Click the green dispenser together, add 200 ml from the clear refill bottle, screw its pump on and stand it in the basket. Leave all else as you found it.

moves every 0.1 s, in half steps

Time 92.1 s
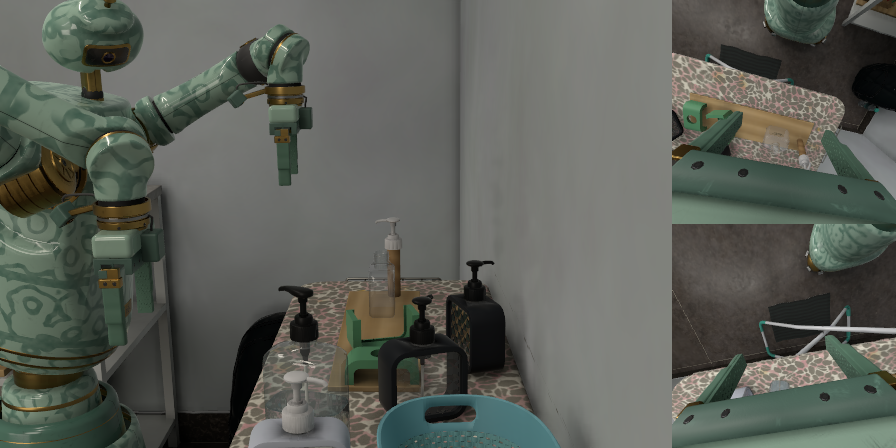C513 R436589498499600501505499600110e372500498 L480562610500600500506500600110e464512680

hold
R499494502 L499494502
R497482500e499478504 L497482500e486470499
R497468500e500460503 L497466500e475446496
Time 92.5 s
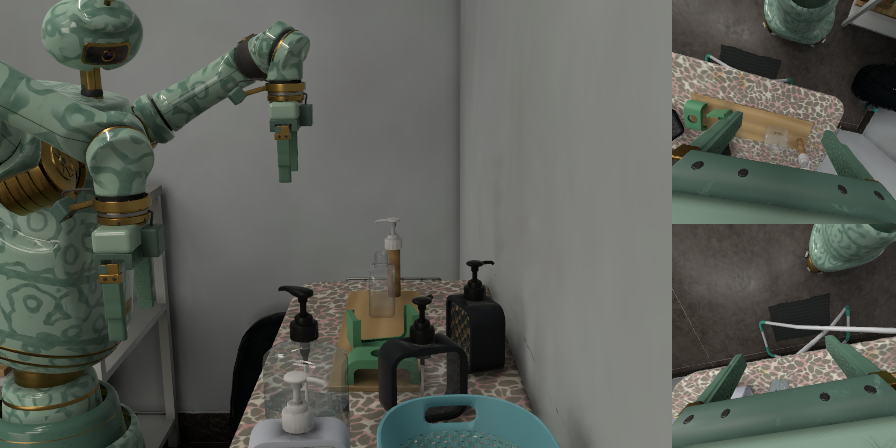C513 R436586498499600501505499600110e372498498 L481559610500600500506500600110e463510680

R497454500500500497500e497452500 L494450501500500497500e471438495
R497446500e494450501 L494444501e474440494
R499444502e494450501 L499444502e475444493
R499452502e500456497 L500450500e479450494
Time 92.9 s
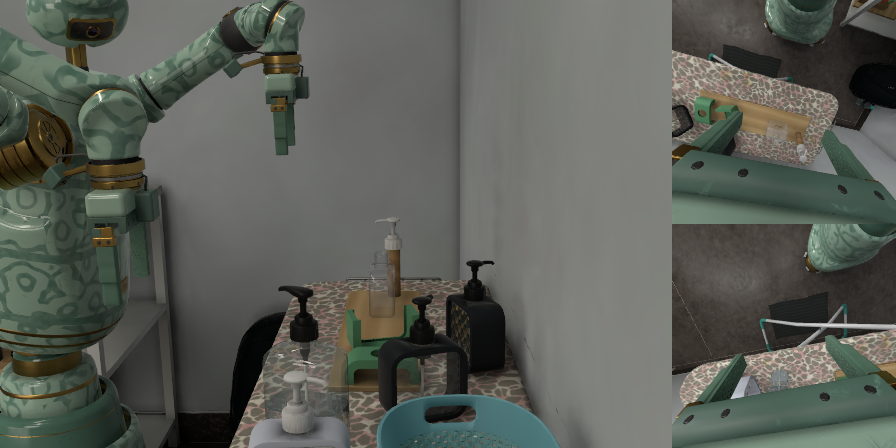C513 R435575498501600501505499600110e371487499 L480548610501600501506499600110e457496679

R500458500e499460494 L500458500e484456495
R500456500e499460494 L500458500e484458495
R500456500e499460494 L500456500e485458496
R499458502e499460494 L500458500e487458494
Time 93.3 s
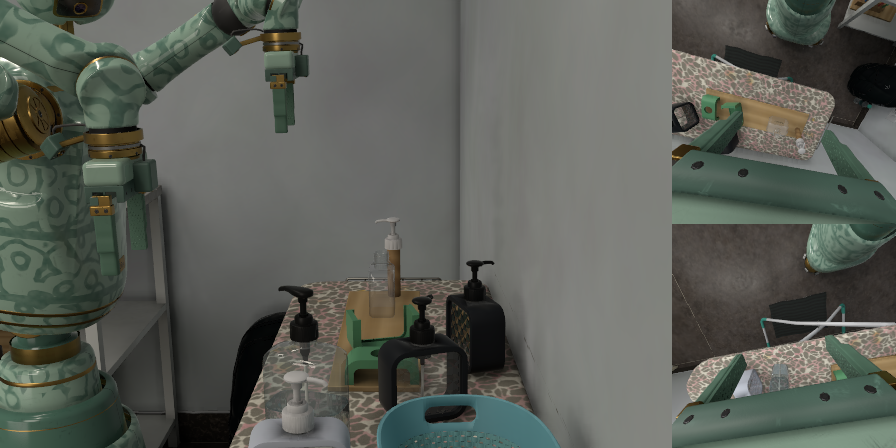C513 R435566498500600501505499600110e371479498 L480539610500600500506500600110e453487678

R500458500e501460496 L500458500e487458494
R500458500e502462494 L502460501e488460496
R502466501502500501500e505466491 L502468501e492466497
R502480501e507476491 L502482501499500502500e495478496
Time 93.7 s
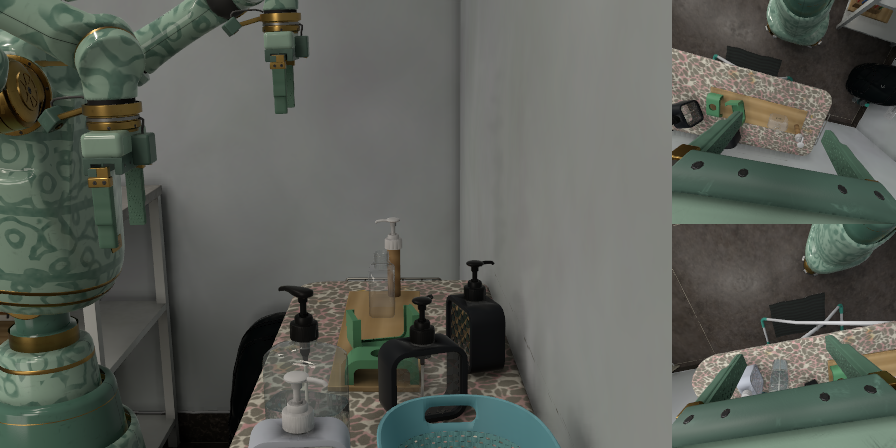C513 R435558498500600501505499600110e371471496 L480531610500600500506500600110e451479677

hold
R500500500
L500500500
hold
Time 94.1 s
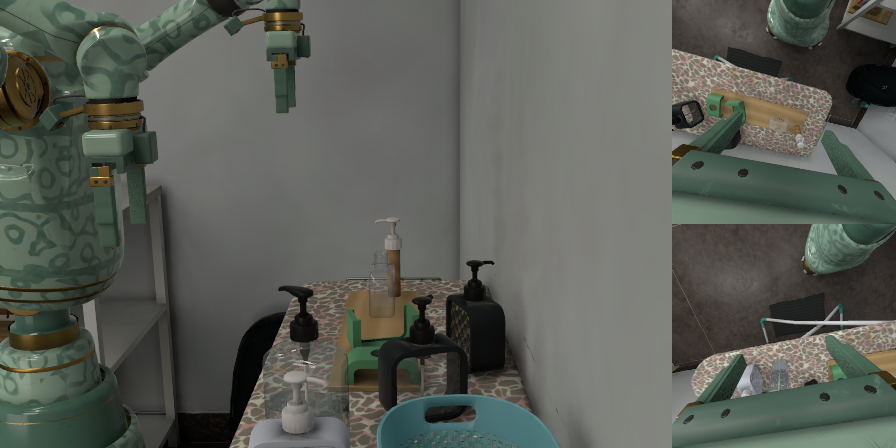C513 R436558498500600501505499600110e372470496 L481532610499600500506500600110e451478676

hold
Re495512491
Re483538474
R498498499e476562463
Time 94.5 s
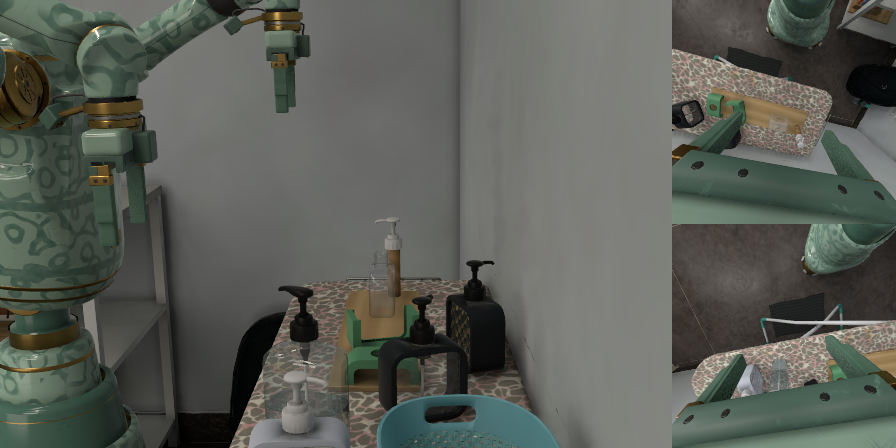C513 R436558498500600501505499600110e370473493 L480532610500600500506500600110e451478676

Re477572461
Re482574465
R498498499e486574469
R497498500499502502500e490570474
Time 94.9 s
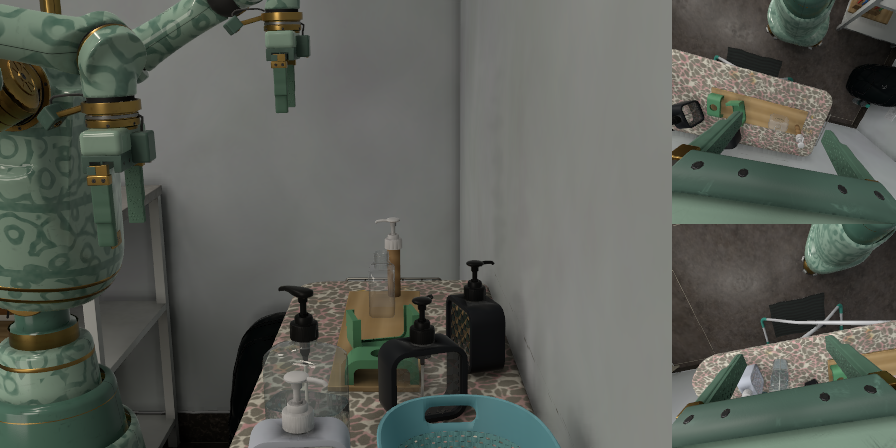C513 R436558498500600501505499600110e366488486 L480531610500600500506500600110e451478676

R497498500e492564478
Re501560483
Re501556486 L499498502
R498500499e499550489
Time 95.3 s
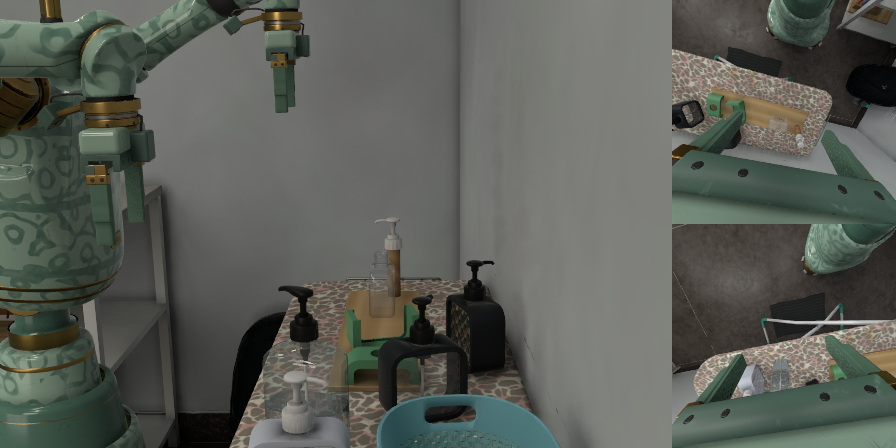C513 R436558498499600501505499600110e365501482 L480531610500600500506500600110e451478677

R498500499e501538493
Re502534494
R499500502500500500500e499534494
R499500502e501532496
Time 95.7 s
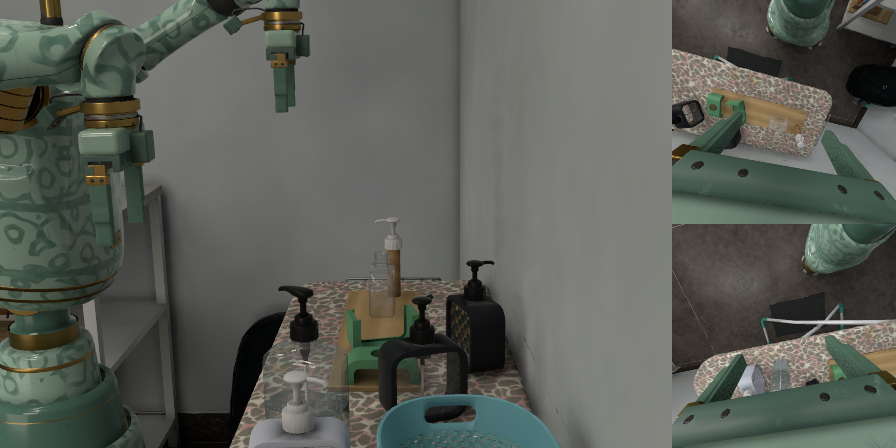C513 R436558498500600501505499600110e365509481 L480531610500600500506500600110e451478677

Re502528497
Re505528497
hold
Re502516497
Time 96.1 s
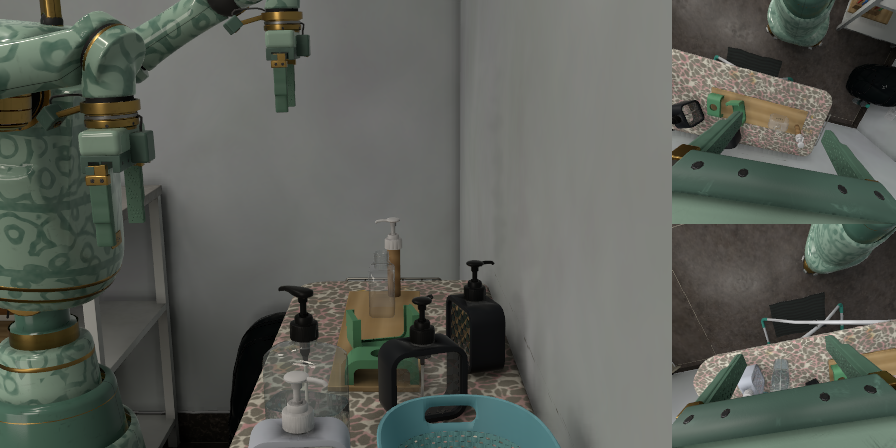C513 R436558498499600501505499600110e366514480 L480531610500600500506500600110e451478677

R497500500500502500500
hold
hold
hold
B501499500
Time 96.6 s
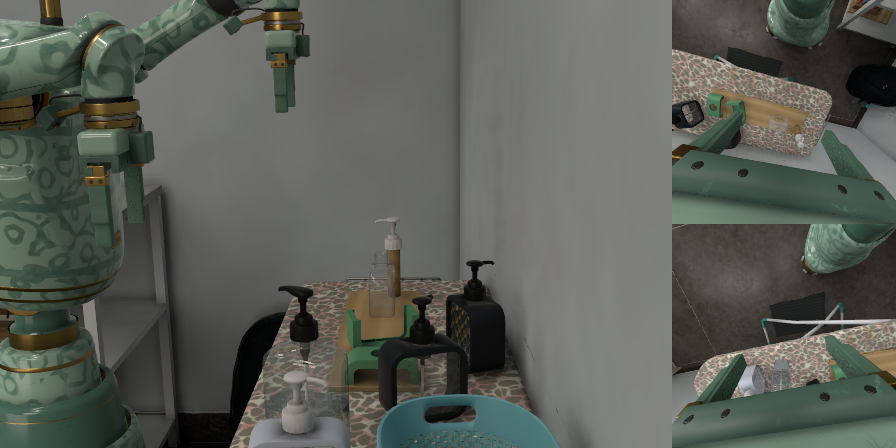C513 R436558498500600501505499600110e366516480 L480531610500600500506500600110e451478677

B503495500
B507488499
B512480498
B517472498
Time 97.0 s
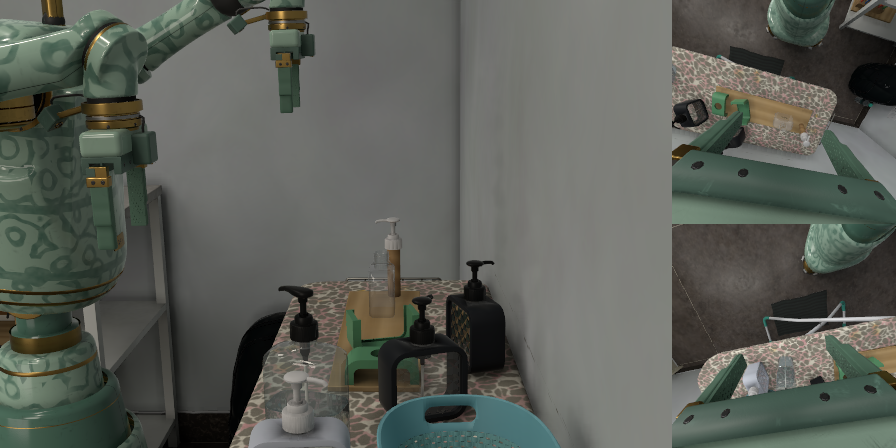C513 R438558492500600500506500600110e368516475 L484531604500600500506500600110e454478671

B521466498
B524461497
B526458497
B527456497
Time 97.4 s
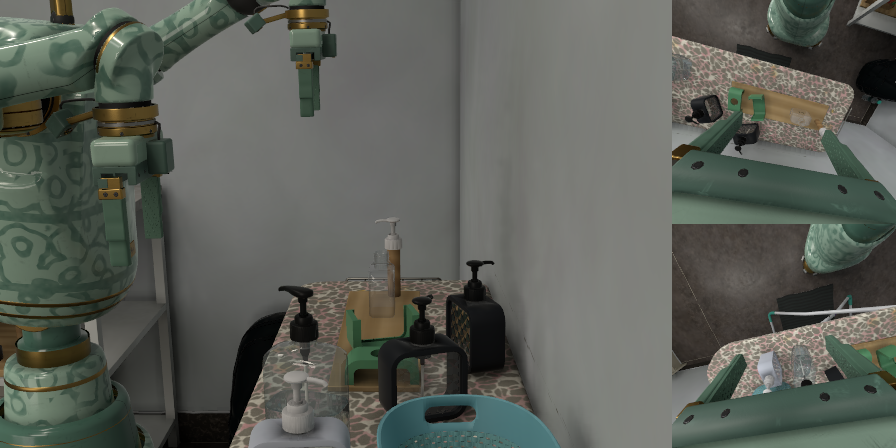C513 R447558473500600501507499600110e376516459 L493531585500600500507500600110e463478654

B527456496
B526457496
B524460497
B521465498
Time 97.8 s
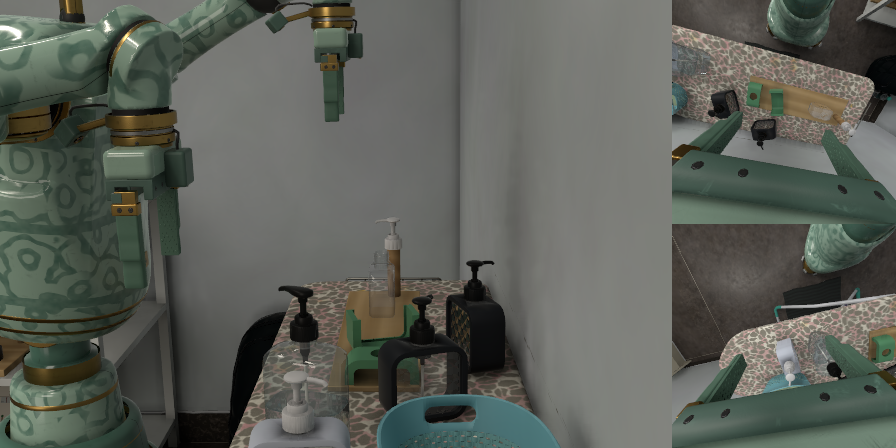C513 R455559454500600501508499600110e384516440 L503531565500600500508500600110e473478635

B518471498
B514477498
B509485499
hold
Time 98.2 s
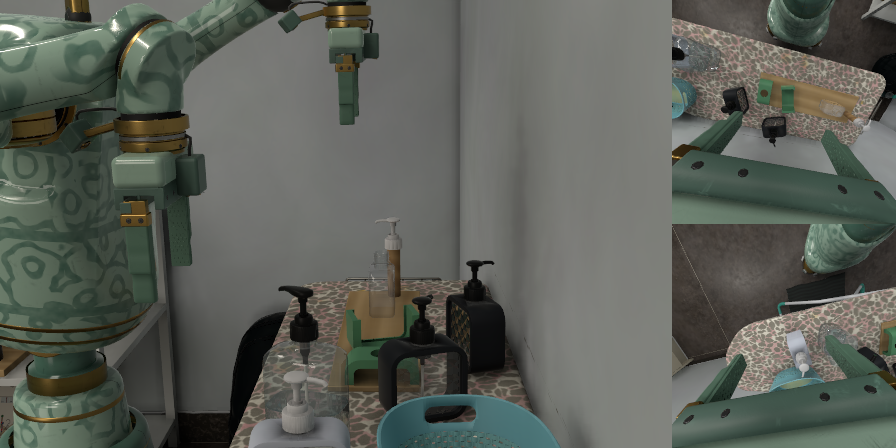C513 R459559445499600501508499600110e389516430 L507532556499600500508500600110e479478624

hold
hold
hold
hold
